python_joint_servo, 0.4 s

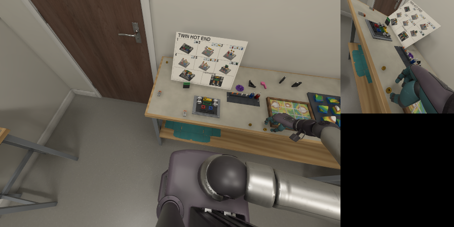R joints 98 75 58 89 -25 43 -83, 389 -351 51, 3 2 -100, 82 57 4, 17, tips 15 24 125, 15 69 125, 7 43 74, -10 41 66, -21 39 59. Torso joints 775. Base. Camera 4 159 791, 46 7 -88, 14 -99 0
arm.servo_j([1.715, 1.302, 1.009, 1.559, -0.435, 0.759, -1.457])
arm.gripper.move(0.017)
arm.move_thumb(0.015, 0.024, 0.125)
arm.move_index(0.015, 0.069, 0.125)
arm.move_middle(0.007, 0.043, 0.074)
arm.move_ring(-0.010, 0.041, 0.066)
arm.move_little(-0.021, 0.039, 0.059)
torso.move(0.775)
base.move(0.000, 0.000, 0.000)

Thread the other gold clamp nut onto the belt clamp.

arm.servo_j([1.704, 1.319, 0.998, 1.542, -0.442, 0.767, -1.472])
arm.move_middle(0.007, 0.043, 0.073)
arm.move_ring(-0.010, 0.041, 0.065)
